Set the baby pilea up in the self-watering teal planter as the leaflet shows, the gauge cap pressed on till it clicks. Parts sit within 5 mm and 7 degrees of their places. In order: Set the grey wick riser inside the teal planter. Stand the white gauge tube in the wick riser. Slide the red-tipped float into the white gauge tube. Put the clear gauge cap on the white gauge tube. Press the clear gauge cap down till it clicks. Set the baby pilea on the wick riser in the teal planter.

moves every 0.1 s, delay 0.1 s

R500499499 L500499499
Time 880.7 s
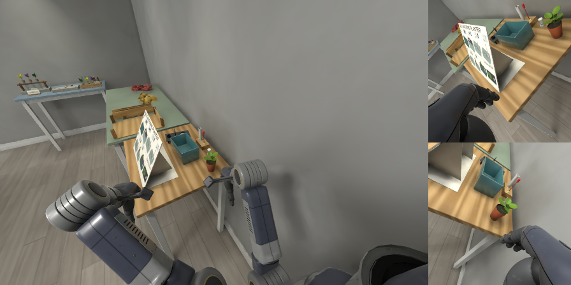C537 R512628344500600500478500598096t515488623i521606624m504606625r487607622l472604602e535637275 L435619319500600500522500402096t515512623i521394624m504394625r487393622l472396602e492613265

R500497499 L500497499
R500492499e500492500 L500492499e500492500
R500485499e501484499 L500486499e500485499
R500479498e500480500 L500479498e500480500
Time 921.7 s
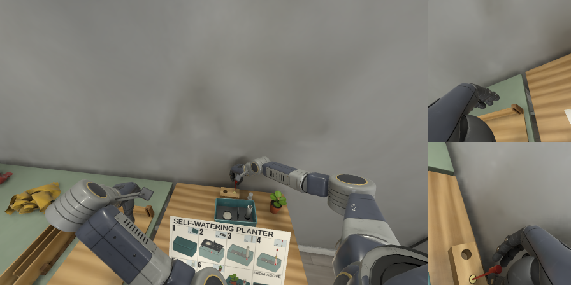C537 R529672390500600500442500582015t516535624i522565626m504565626r490540566l479539559e587590311 L435619319500600500522500402096t515512623i521394624m504394625r487393622l472396602e492613265

Ri500497500m500497500
Ri500497500m500496500
Ri500497500m500496499
Ri499497500m500496499
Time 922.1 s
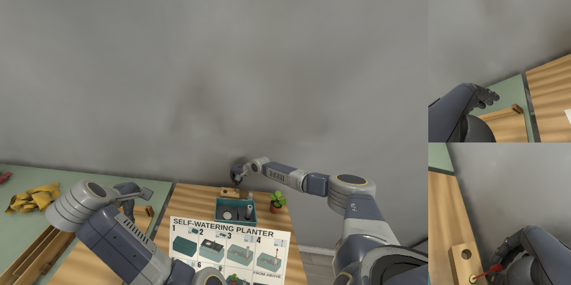C537 R529672390500600500442500582009t516536624i522561626m504560626r490540566l479539559e587590311 L435619319500600500522500402096t515512623i521394624m504394625r487393622l472396602e492613265

Ri499497500
Ri500497500
Rt500501500i500496499
R499498499t500503499i500495498
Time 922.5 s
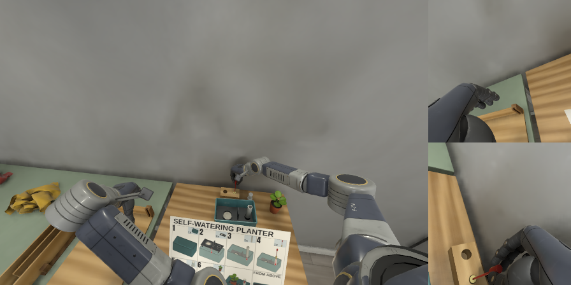C537 R529672390500600500442500582007t516535625i521558626m504558625r490540566l479539559e587590311 L435619319500600500522500402096t515512623i521394624m504394625r487393622l472396602e492613265

R499490499t499504499i500495498
R499480498t499505499i500495498e504487502
R500474498t500506499i499496499e506481502
R500471496501499499500t501507498m501499500
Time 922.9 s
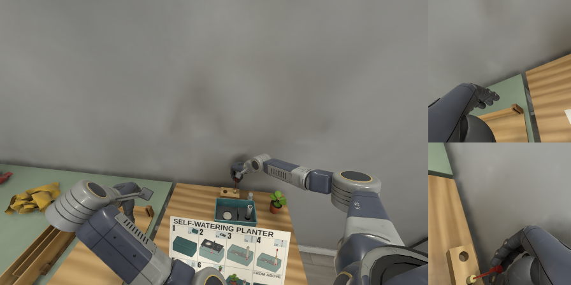C537 R529665390500600500442500582006t514536625i521556625m504558625r490540566l479539559e589585312 L435619319500600500522500402096t515512623i521394624m504394625r487393622l472396602e492613265

R503468488502499499500
R507466478504498499500
R510466467505498499500e529473479
R511467460506498499500t500499500i501500500m499498499e530471474
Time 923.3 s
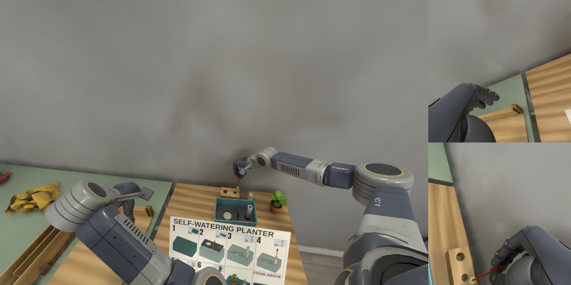C537 R532651381501600506440496580006t515537624i521557625m505558626r490540566l479539559e600573305 L435619319500600500522500402096t515512623i521394624m504394625r487393622l472396602e492613265

R511467457506497499500m499497499e529474470
R511469456506497499500m499496499e528479465
R509474453506497500500t500502499m500496498
R508480451506497500500t501504499
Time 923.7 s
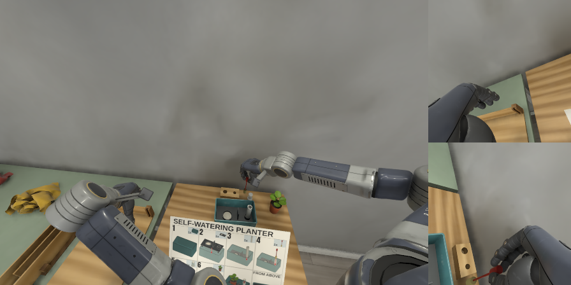C537 R537638363502599516437489577007t515535625i522557626m503556625r490540566l479539559e612565289 L435620319500600500522500402096t515512623i521394624m504394625r487393622l472396602e492613265

R507489452506497499500t501506499i499500500m501498499
R504497457505497499500
R501505472
R500511488501499500500
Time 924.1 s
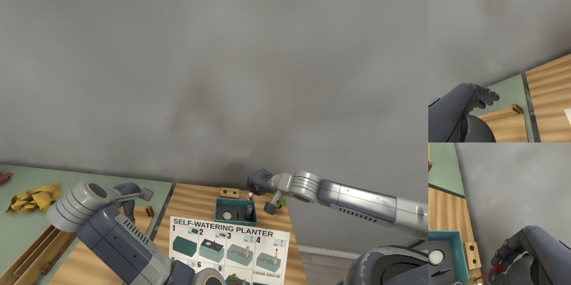C537 R540636346502597524434483574006t516537625i521558626m504557625r490540566l479539559e619571273 L435620320500600500522500402096t515512623i521394624m504394625r487393622l472396602e492613266

R499509496t499500499m500501500
Ri500498499
Ri500497499
Rt499502500
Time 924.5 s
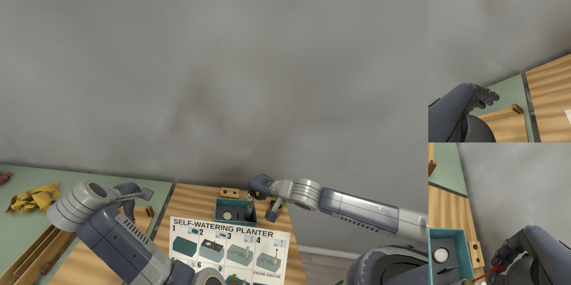C537 R540639345502597524434483573007t515535624i521557625m504558625r490540566l479539559e620573271 L435620319500600500522500402096t515512623i521394624m504394625r487393622l472396602e492613265

R499500498t499503500i500497499m501499500
R499504499501500499500t500504500m501498500
R498508500502500499500
R498508500e499511500
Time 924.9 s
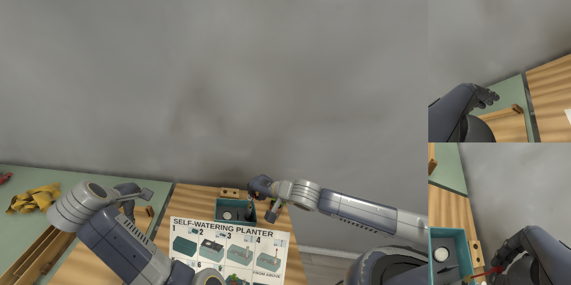C537 R539640345502597525434482573006t514536625i521556625m505558626r490540566l479539559e619576271 L435620319500600500522500402096t515512623i521394624m504394625r487393622l472396602e492613265

R499505500501500500500e499506501
R499501498e500501500
hold
R500499500496500501500
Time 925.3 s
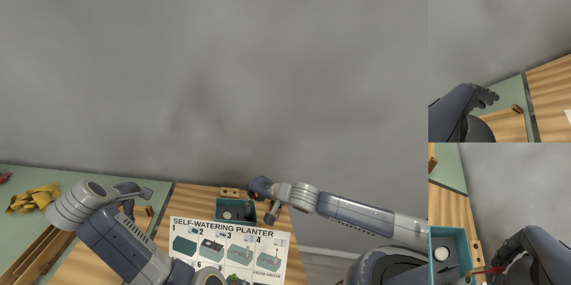C537 R539641345502596526434482573006t514535625i521556625m505558626r490540566l479539559e619577271 L435619319500600500522500402096t515512623i521394624m504394625r487393622l472396602e492613266

R500499505492500502500
R501499510490500502500
R502500513490500502500
R503503513491500502500
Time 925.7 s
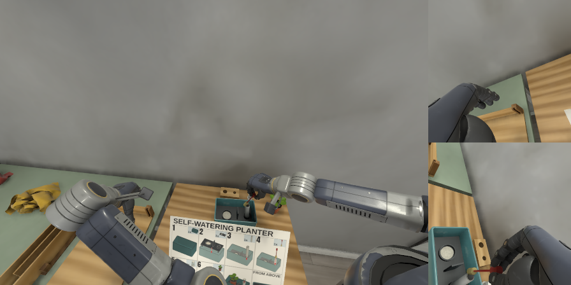C537 R540641349499599512434490575006t514535625i521556625m505557626r490540566l479539559e616562281 L435619320500600500522500402096t515512623i521394624m504394625r487393622l472396602e492613266

R502506511492500502500t500502499i500502501m499500500
R501504506495500502500t500503498m499499499
R500501501t500502498
Rt500503498
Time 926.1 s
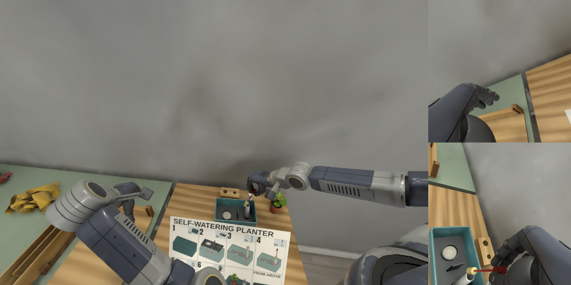C537 R541643352497600504434495575007t515536624i521558626m504558626r490540566l479539559e613556286 L435619319500600500522500402096t515512623i521394624m504394625r487393622l472396602e492613265

Rt500504499i500499500m500497499
Rt500505499m500496498
R498498499
R499493499
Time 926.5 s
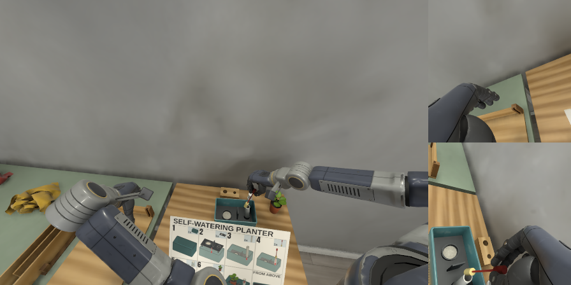C537 R541643352497600505434494575006t515537624i521557626m503557625r490540566l479539559e613556287 L435619319500600500522500402096t515512623i521394624m504394625r487393622l472396602e492613265

R499487498e498489499
R499486498e498488499
R499488498e499493499
R499493499e500498499
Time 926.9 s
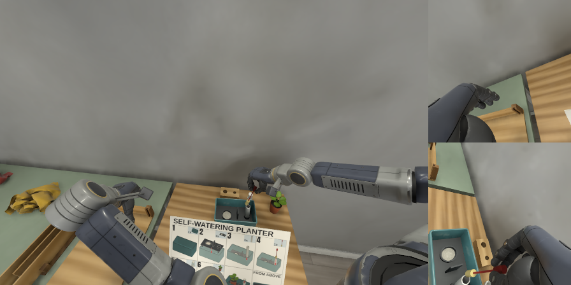C537 R541638352497600505434495575006t515537624i521557626m503557625r490540566l479539559e613552285 L435619319500600500522500402096t515512623i521394624m504394625r487393622l472396602e492613265

Re500501501
R499499499
hold
R499500498500500499500
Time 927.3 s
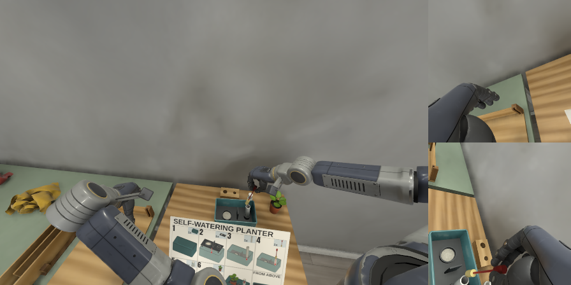C537 R541638352497600504434495575006t515537624i521557626m503557625r490540566l479539559e613552285 L435619319500600500522500402096t515512623i521394624m504394625r487393622l472396602e492613265

R499501496502501497500
R498502492505501496500
R496503487507500494500
R495505485509500492500
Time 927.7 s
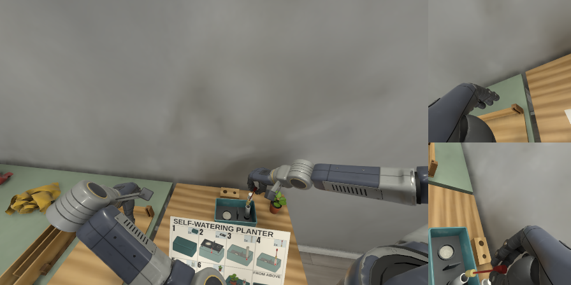C537 R541639349503599511434494575006t515537624i521557626m503557625r490540566l479539559e614553284 L435619319500600500522500402096t515512623i521394624m504394625r487393622l472396602e492613265

R496504487510501492500
R497503489509501493500
R497502492507501494500
R497501494505500496500
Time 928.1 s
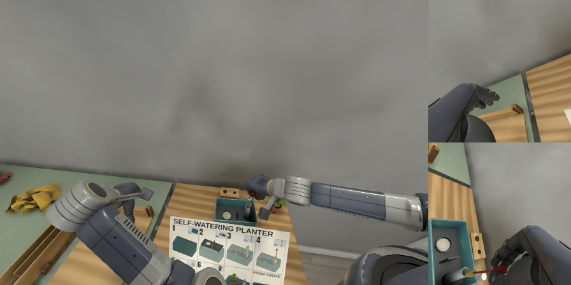C537 R540641346514596523435491575006t515537624i521557626m503557625r490540566l479539559e617568281 L435619319500600500522500402096t515512623i521394624m504394625r487393622l472396602e492613265

R498500496503500498500
R499500498501500499500
hold
hold
R498504501
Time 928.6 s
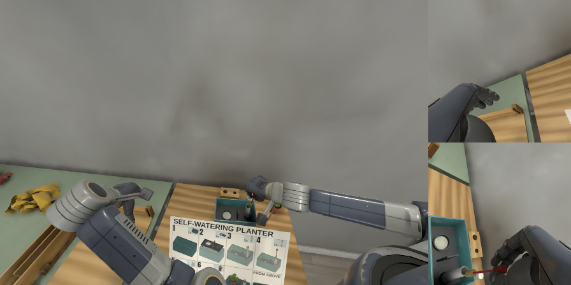C537 R540641345515595526435490575006t515537624i521557626m503557625r490540566l479539559e617571280 L435619319500600500522500402096t515512623i521394624m504394625r487393622l472396602e492613265

R496508502
R497508501
R498505499
R499501497
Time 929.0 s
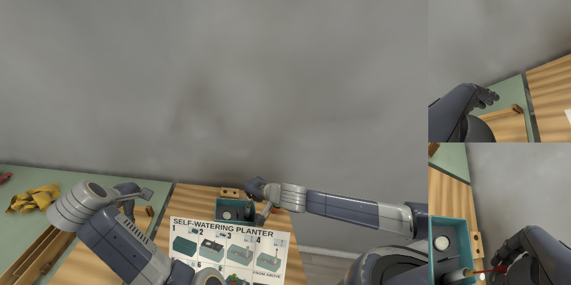C537 R539644346515595526435490575006t515537624i521557626m503557625r490540566l479539559e616574281 L435619319500600500522500402096t515512623i521394624m504394625r487393622l472396602e492613265

R499500496499500500500
R500499500496500500500
R500498506492500500500
R500498511489500501500
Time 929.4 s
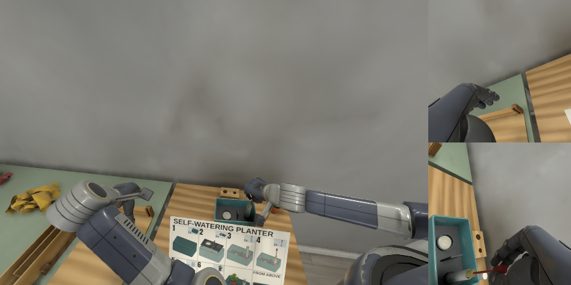C537 R539644346515597521435494575006t515537624i521557626m503557625r490540566l479539559e615569285 L435619319500600500522500402096t515512623i521394624m504394625r487393622l472396602e492613266

R499499513489500501500
R499502513490500501500
R500505511491500501500
R500504506
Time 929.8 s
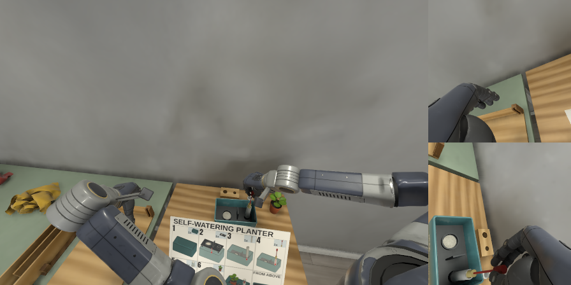C537 R539645351514599505435505575006t515537624i521557626m503557625r490540566l479539559e609557293 L435619319500600500522500402096t515512623i521394624m504394625r487393622l472396602e492613265

R500501501499500500500
hold
R499499498
hold
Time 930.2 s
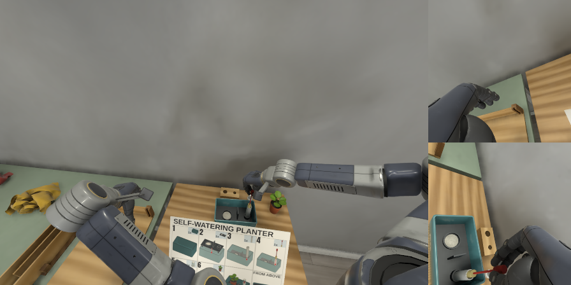C537 R539646352514599502434507575006t515537624i521557626m503557625r490540566l479539559e609557294 L435619319500600500522500402096t515512623i521394624m504394625r487393622l472396602e492613265

hold
hold
R498499498
hold
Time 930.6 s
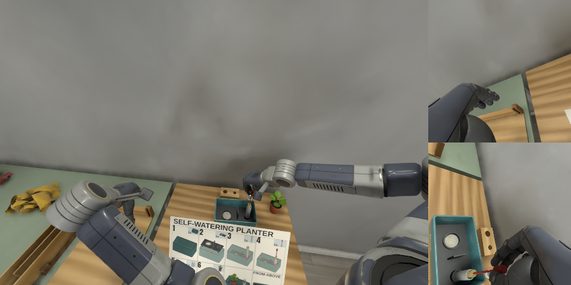C537 R539646352514599502435507575006t515537624i521557626m503557625r490540566l479539559e609557294 L435619319500600500522500402096t515512623i521394624m504394625r487393622l472396602e492613265

hold
hold
hold
R500505499
R501511499
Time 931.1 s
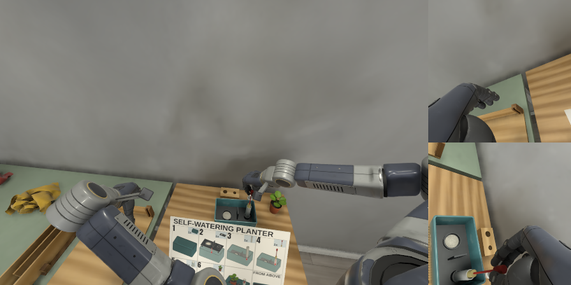C537 R539646352514599503434507575006t515537624i521557626m503557625r490540566l479539559e609558295 L435619319500600500522500402096t515512623i521394624m504394625r487393622l472396602e492613265

R501519499
R501525499
R500529499
R499530499
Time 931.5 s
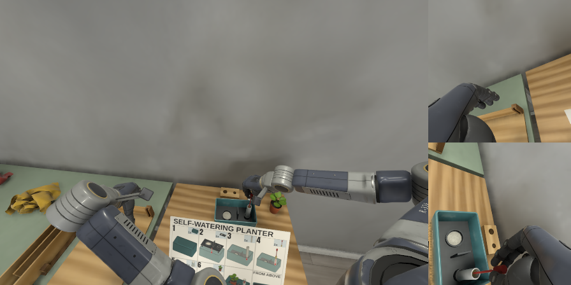C537 R540656352514599502434507575006t515537624i521557626m503557625r490540566l479539559e609568295 L435619319500600500522500402096t515512623i521394624m504394625r487393622l472396602e492613265

R499527499500500500500
R499524498e496518503
R499517498
R499511499
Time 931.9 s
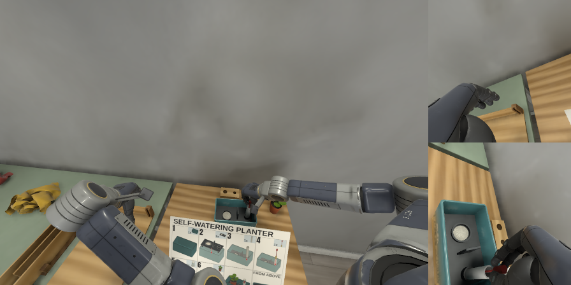C537 R540668352514599502434508575006t515537624i521557626m503557625r490540566l479539559e607576296 L435619319500600500522500402096t515512623i521394624m504394625r487393622l472396602e492613265

R499505499
hold
hold
hold
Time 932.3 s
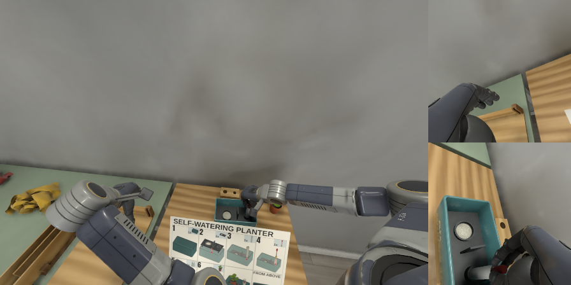C537 R540670352514599502435508575006t515537624i521557626m503557625r490540566l479539559e607577296 L435619319500600500522500402096t515512623i521394624m504394625r487393622l472396602e492613265

hold
R500499499
R500498499
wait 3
Rt499500500i500500499m501500500
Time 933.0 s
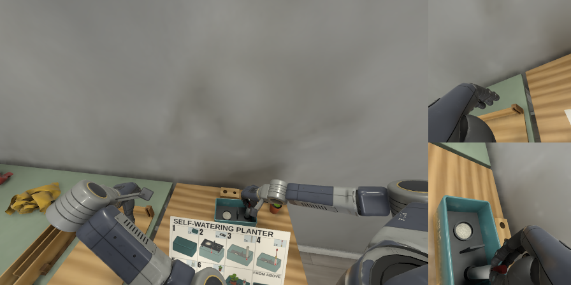C537 R540670352514599502435508575006t515537624i521557626m503557625r490540566l479539559e607577296 L435619319500600500522500402096t515512623i521394624m504394625r487393622l472396602e492613265

Rt500501500i500499500m500499500
Rt500499500i500502500m500501500
Rt500497500i500503501m499502500
Rt500496500i499505500m499504500
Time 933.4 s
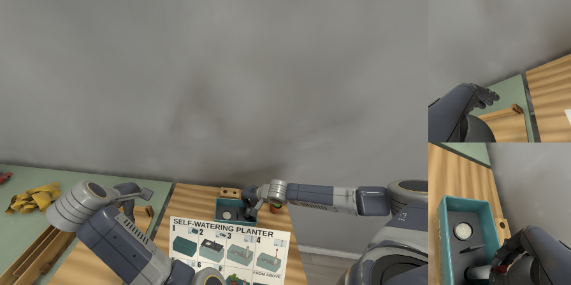C537 R540670352514599502435508575008t515535624i521558626m503559626r490540566l479539559e607577296 L435619319500600500522500402096t515512623i521394624m504394625r487393622l472396602e492613265

Rt500492500i500510500m500508500
Rt500484500i501516499m501516500
Ri502513499m503513500
hold
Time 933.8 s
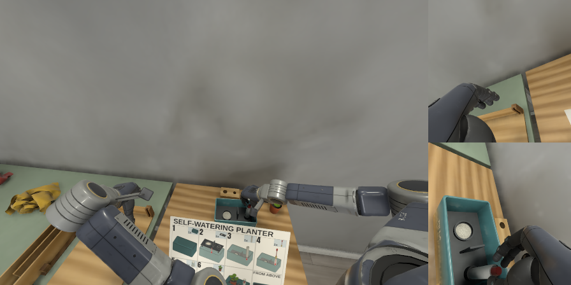C537 R540670352514599502435508575034t515523624i522572626m503572626r490540566l479539559e607577296 L435619319500600500522500402096t515512623i521394624m504394625r487393622l472396602e492613265

Ri501502500
Ri501501500m501501500
hold
hold
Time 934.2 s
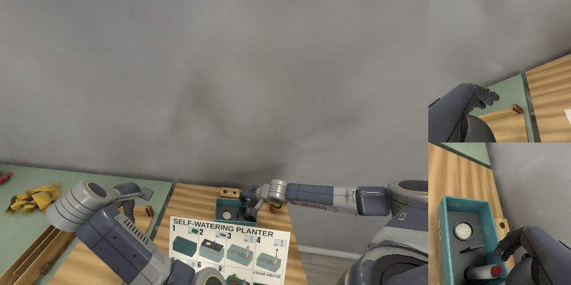C537 R540670352514599502435508575044t515518624i523576625m506576626r490540566l479539559e607577296 L435619319500600500522500402096t515512623i521394624m504394625r487393622l472396602e492613265

hold
R499494499
R498485499
R496478498
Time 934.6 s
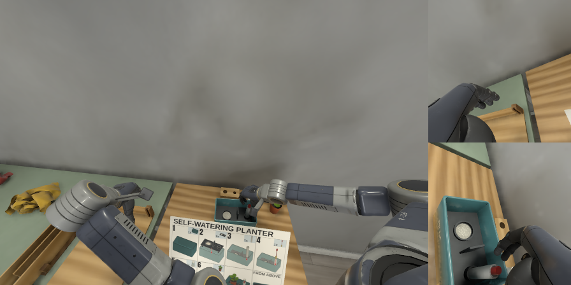C537 R540668352514599502435508575044t515517624i524577625m506576626r490540566l479539559e608575296 L435619319500600500522500402096t515512623i521394624m504394625r487393622l472396602e492613265

R495474497
R496474503
R498475511500501501500e494475508
R502488521500502502500e492485510
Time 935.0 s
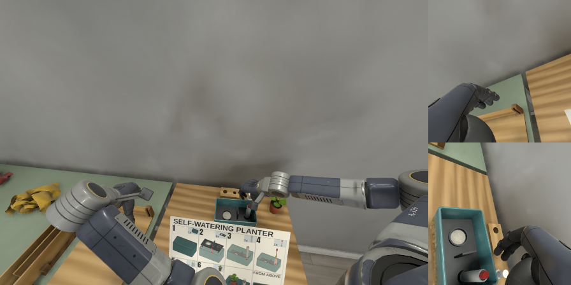C537 R538657354513599502435507575044t515517624i524577625m506576626r490540566l479539559e607566297 L435619319500600500522500402096t515512623i521394624m504394625r487393622l472396602e492613265

R509510531499503503500
R515527535499503504500
R517533535500503505500
R517535533500503504500
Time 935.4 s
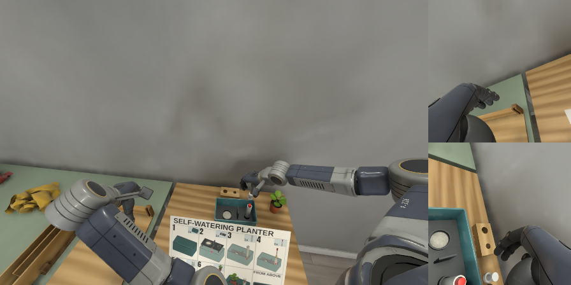C537 R543662368508600500438505578044t515517624i524577625m506576626r490540566l479539559e604572302 L435619319500600500522500402096t515512623i521394624m504394625r487393622l472396602e492612266

R516534533501503504500
R514533529501503504500
R512533523500503503500
R508529515500502502500e481533501
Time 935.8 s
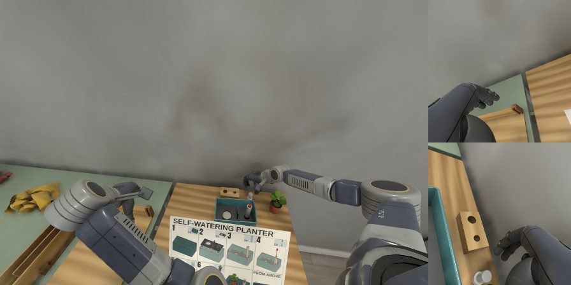C537 R549678382502600500441501581044t515517624i524577625m506576626r490540566l479539559e597592302 L435619319500600500522500402096t515512623i521394624m504394625r487393622l472396602e492612266

R503522506e485522501
R500512500e492512500
R500504498501500500500e497505500
hold
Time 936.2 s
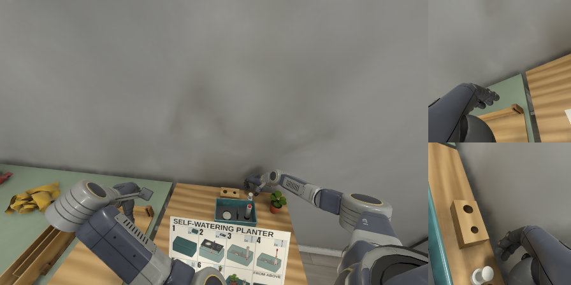C537 R551687385500600499442501582044t515517624i524577625m506576626r490540566l479539559e594599302 L435619319500600500522500402096t515512623i521394624m504394625r487393622l472396602e492613265

R500499499
R499499499
R498503499
R498511498
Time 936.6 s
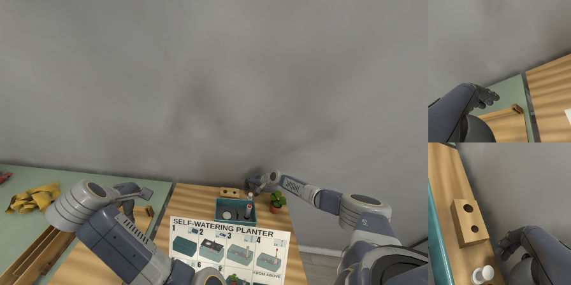C537 R551687385500600500442500582044t515517624i524577625m506576626r490540566l479539559e593599302 L435619319500600500522500402096t515512623i521394624m504394625r487393622l472396602e492613265

R499516498
R499517498
R499516499
R499514499
